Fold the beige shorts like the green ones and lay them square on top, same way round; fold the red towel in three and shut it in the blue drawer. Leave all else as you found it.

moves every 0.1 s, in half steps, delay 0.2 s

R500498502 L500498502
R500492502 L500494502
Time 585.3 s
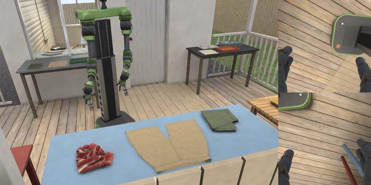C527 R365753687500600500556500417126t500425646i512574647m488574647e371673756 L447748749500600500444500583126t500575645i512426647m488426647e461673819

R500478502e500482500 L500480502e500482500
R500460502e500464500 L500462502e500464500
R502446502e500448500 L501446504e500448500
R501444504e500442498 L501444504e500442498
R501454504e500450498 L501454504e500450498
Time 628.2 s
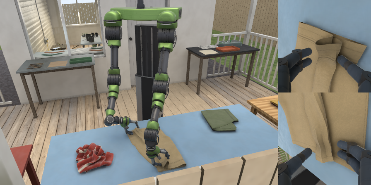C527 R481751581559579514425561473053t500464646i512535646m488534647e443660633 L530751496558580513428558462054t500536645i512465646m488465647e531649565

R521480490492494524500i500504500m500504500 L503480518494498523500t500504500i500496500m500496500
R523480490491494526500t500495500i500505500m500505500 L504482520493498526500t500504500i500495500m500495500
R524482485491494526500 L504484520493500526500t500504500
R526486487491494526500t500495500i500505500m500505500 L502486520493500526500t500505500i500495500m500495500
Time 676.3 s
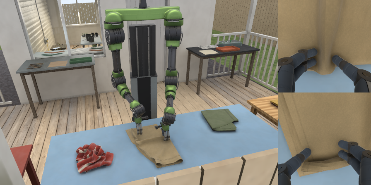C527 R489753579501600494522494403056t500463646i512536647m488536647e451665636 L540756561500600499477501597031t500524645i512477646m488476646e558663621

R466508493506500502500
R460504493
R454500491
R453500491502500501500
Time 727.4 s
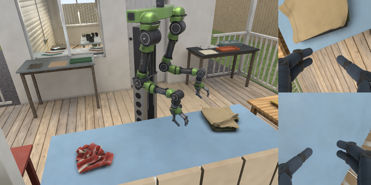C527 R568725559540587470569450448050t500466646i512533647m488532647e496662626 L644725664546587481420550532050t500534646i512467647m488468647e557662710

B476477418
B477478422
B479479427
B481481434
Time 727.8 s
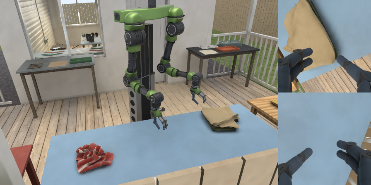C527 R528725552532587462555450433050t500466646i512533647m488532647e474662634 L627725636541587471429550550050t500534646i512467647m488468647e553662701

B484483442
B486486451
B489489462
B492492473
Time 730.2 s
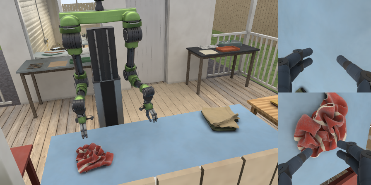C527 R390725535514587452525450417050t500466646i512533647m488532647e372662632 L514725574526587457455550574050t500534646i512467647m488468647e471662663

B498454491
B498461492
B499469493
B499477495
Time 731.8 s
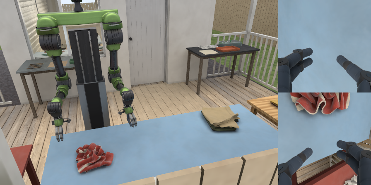C527 R353725530512587452521450416050t500466646i512533647m488532647e340662628 L478725563524587457457549576049t500534646i512467647m488468647e441662653

L457506457508474516500t500498500
L452508451510472519500t500499500i500501500m500501500
L450510451510470519500t500498500
L451510449509470521500t500499500i500502500m500502500
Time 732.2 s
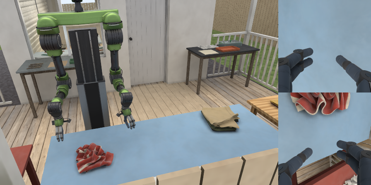C527 R353725530512587452521450416050t500466646i512533647m488532647e340662628 L473726558523589461446544572047t500532646i512468647m488468647e444663649

L450512451507470520500i500501500m500501500
L450514451507470520500i500502500m500502500
L450514451507470520500t500498500i500501500m500501500
L452516451509470521500i500502500m500502500
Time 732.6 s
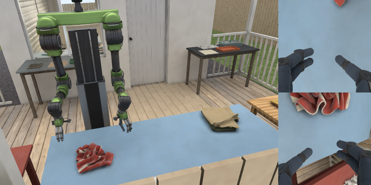C527 R353725530512587452521450416050t500466646i512533647m488532647e340662628 L466727550519593469432535564045t500531646i512469647m488469647e448665640

L452516451509470521500i500501500m500501500
L454518452510470519500i500502500m500502500
L454518452508470518500t500499500i500501500m500501500
L454518452508468516500i500502500m500502500
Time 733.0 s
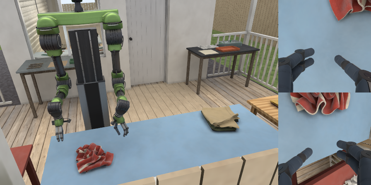C527 R353725530512587452521450416050t500466646i512533647m488532647e340662628 L459730543514596476420526555042t500529646i512471647m488471647e450665631

L454520454509468513500t500498500i500501500m500501500
L454522454512468511500i500502500m500502500
L456526454512470509500t500498499i500501500m500501500
L456528454512470509500i500502500m500502500
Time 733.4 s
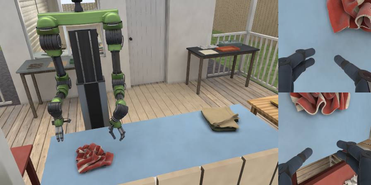C527 R353725530512587452521450416050t500466646i512533647m488532647e340662628 L452733536509598482411516542039t500529646i512472647m488472647e451665622

L456530454512470509500i500501500m500501500
L455532456512468509500i500502500m500502500
L457534457510468511500i500501500
L462534460510470509500t500497499i500503499m500503499
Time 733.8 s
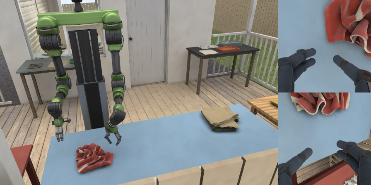C527 R353725530512587452521450416050t500466646i512533647m488532647e340662628 L445737529506599490404509528035t500526645i512474647m488474647e452664613

L467530465508474508500t500501500i500501500m500501500
L474524471507480506500t500498500i500502500m500503500
L480518479505484505500t500500501i500500501m500499500
L486510488m500499500
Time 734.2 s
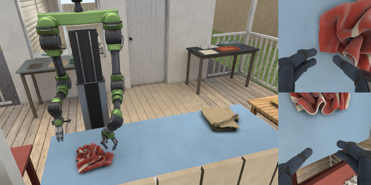C527 R353725530512587452521450416050t500466646i512533647m488532647e340662628 L439742522503600497401503512032t500525645i512476646m488476646e451661603

Li500499500
hold
hold
hold
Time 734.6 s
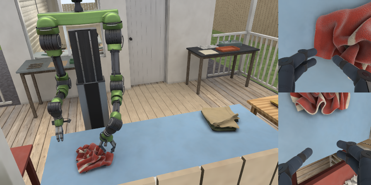C527 R353725530512587452521450416050t500466646i512533647m488532647e340662628 L436745519500600501400500503032t500525646i512476647m488476647e451660599

L504502501i500501500m500501500
L506506499500498500500t500499500i500501500m500501500
L509510498t500496499i500503499m500503499
L511512498498496500500t500497500i500503500m500503500
L513516497498494500500t500495498i500503499m500503499
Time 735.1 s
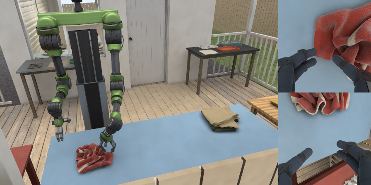C527 R353725530512587452521450416050t500466646i512533647m488532647e340662628 L436746519500600501400500503032t500525646i512476647m488476647e451660599

L513520497498492500500t500499500i500502500m500502500
L511524498t500497500
L506526499t500501501m500500501
L504526501500498500500t500498500i500502500m500502500
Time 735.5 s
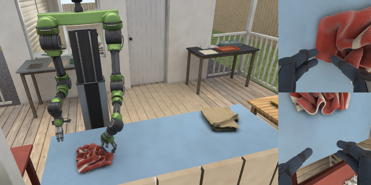C527 R353725530512587452521450416050t500466646i512533647m488532647e340662628 L437748518500600500400500500024t500521644i512479646m488479646e452660598

L502526500500498500500t500502500i500500501m500500501
L500526500
L498524500i500499500m500499500
L498520501
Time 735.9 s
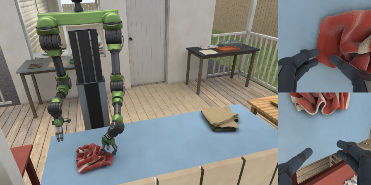C527 R353725530512587452521450416050t500466646i512533647m488532647e340662628 L438752518500600500400500499023t500520645i512480646m488480646e452659596

L498514501
L500508502
hold
hold
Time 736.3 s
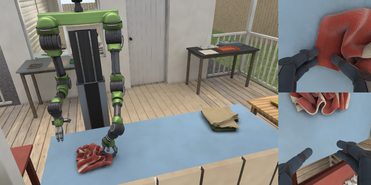C527 R353725530512587452521450416050t500466646i512533647m488532647e340662628 L438756517500600500400500498025t500522645i512480646m488480647e452658593

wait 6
L501500502
L501502502
hold
L500502502
L500502502
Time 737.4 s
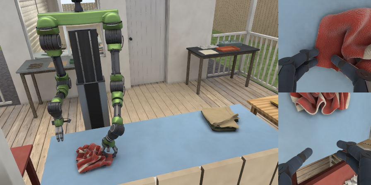C527 R353725530512587452521450416050t500466646i512533647m488532647e340662628 L438757517500600500400500498025t500522645i512480646m488480646e452658593

L500504502
Lt500499501
Lt500498500i500501500m500501500
Lt500495498i500504499m500504499
Lt500495498
Lt500498500i500502500
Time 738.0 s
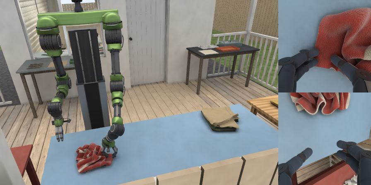C527 R353725530512587452521450416050t500466646i512533647m488532647e340662628 L438757517500600500400500498024t500521645i512480646m488480646e452657592

Lt500501501m500501501
L500504502m500500501
hold
hold
hold
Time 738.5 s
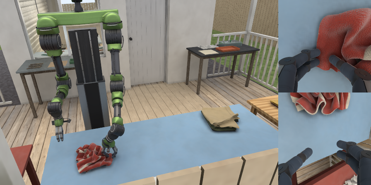C527 R353725530512587452521450416050t500466646i512533647m488532647e340662628 L438757517500600500400500498018t500518644i512483646m488483646e452657592

Li500499501
Lt500502501
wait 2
L501504504
Lm500499501
L501502504t500499500i500501500m500501500
Lt500493498i500505499m500505499
L499504504t500488496i500508497m500509497
Lt500489496i500509497m500509497
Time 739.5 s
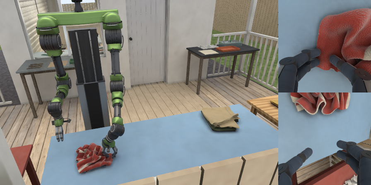C527 R353725530512587452521450416050t500466646i512533647m488532647e340662628 L438757517500600500400500498018t500518645i512483646m488484646e452657592

Lt500489496i500509497m500509497
Lt500494498i500506499
L500502502t500496499i500504500m500504499
Lt500498500i500502500m500503500
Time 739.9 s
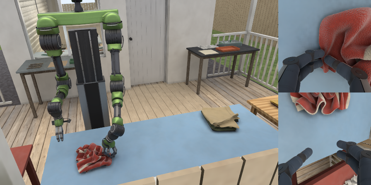C527 R353725530512587452521450416050t500466646i512533647m488532647e340662628 L438758517500600500400500498000t500508642i512492644m488491644e452657592

Lt500500501i500500501m500501501
Lt500501501i500499501m500500501
L501504502t500498500i500502500m500503500
hold
Lt500493497i500505498m500506498
Lt500490495i500508497m500509496
L500502502t500484491i500513494m500514494
Lt500481490i500515493m500516493
hold
L499502504t500482490
L499504504t500482490
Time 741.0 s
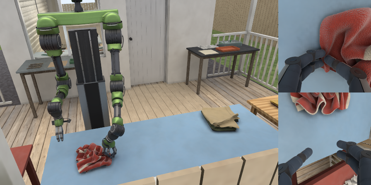C527 R353725530512587452521450416050t500466646i512533647m488532647e340662628 L438758517500600500400500498000t500507642i512493644m488493644e452657591

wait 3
L500492502498502500500
L499482504498504500500
L499466504496506499500
L498450501494508499500
L498432500492512500500
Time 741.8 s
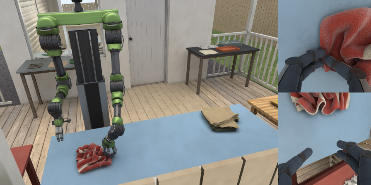C527 R353725530512587452521450416050t500466646i512533647m488532647e340662628 L438757517501600499400501499000t500507642i512493644m488493644e452658592

L496422501490514498500
L496414499487518495500
L496410499483520492500
L496410499480524489500
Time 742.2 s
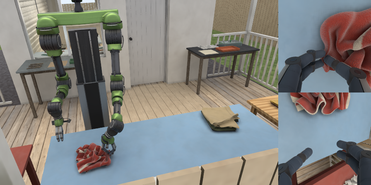C527 R353725530512587452521450416050t500466646i512533647m488532647e340662628 L438748517501600496400501504000t500507642i512493644m488493644e452660599

L497408497476526488500
L495410497475526486500
L495410495475526486500
L495410495475526486500
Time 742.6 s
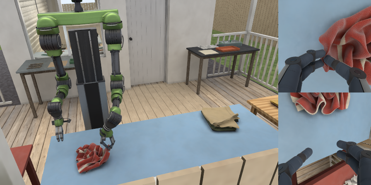C527 R353725530512587452521450416050t500466646i512533647m488532647e340662628 L437735516505599486401507515000t500507642i512493644m488493644e451662606

L498410493473528483500
L498410493473528483500
L498410491473528483500
L498410491475528486500
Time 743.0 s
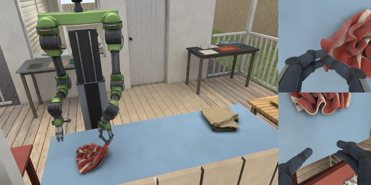C527 R353725530512587452521450416050t500466646i512533647m488532647e340662628 L437721515509595471405517527000t500507642i512493644m488493644e450664612

L500410492475528486500
L500412492475526484500m500515493
L502412492476524482500
L502412492477522478500t500482490
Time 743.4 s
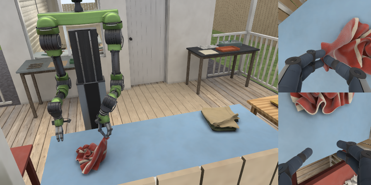C527 R353725530512587452521450416050t500466646i512533647m488532647e340662628 L436707513511590457412529538000t500507642i512493644m488493644e450664616

L502412492477520476500i500515493
L502410490477518476500
L504410491477516476500
L505410489478516474500
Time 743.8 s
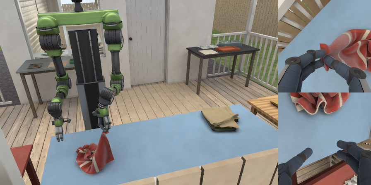C527 R353725530512587452521450416050t500466646i512533647m488532647e340662628 L437696511514583446420541543000t500506642i512493644m488493644e449664617

L505412489478516474500
L505412489478516474500
L507412489478516474500
L507412489478516474500
